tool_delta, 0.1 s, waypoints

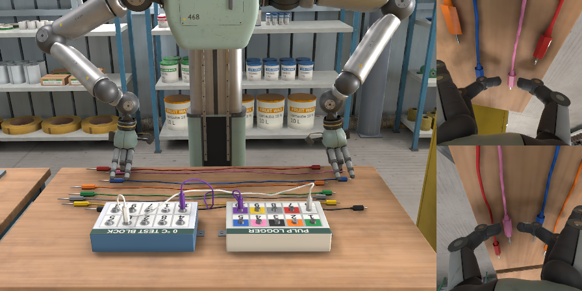R -335 652 1381, -11 99 -9, 3 -9 -100, 24, tips 0 -22 129, 23 102 129, 0 20 130, -23 102 129. L 388 652 1361, 13 99 -8, -6 9 99, 25, tips 0 22 129, 23 -102 129, 0 -21 131, -23 -101 131. Base. Camera 671, -1 38 92, 100 2 0

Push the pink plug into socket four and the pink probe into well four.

R503499514499500499501t500499500i500500500m500500500r500500500 L501500514500500499501t500500500i500500500m500499500r500498498
